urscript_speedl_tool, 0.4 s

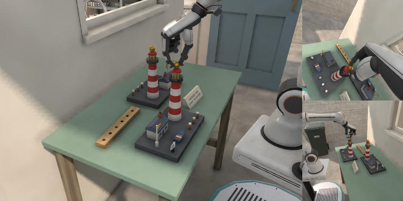R 92 379 924, 2 100 -1, -100 2 -3, 6, tips 14 48 176, 28 86 178, 9 63 99, -14 59 88, -31 58 79. Base. Camera 666, -1 51 86, 100 2 0

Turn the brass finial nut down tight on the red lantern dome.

speedl(in_tool([0.000, 0.000, 0.000, 0.00, 0.00, 0.00]), a=5)
rq_move(240)
set_thumb([0.003, -0.026, 0.004])
set_index([-0.010, 0.024, 0.006])
set_middle([0.000, 0.000, 0.000])
set_ring([0.000, 0.000, 0.000])
set_little([0.000, 0.000, 0.000])
set_base([0.000, 0.000, 0.000])
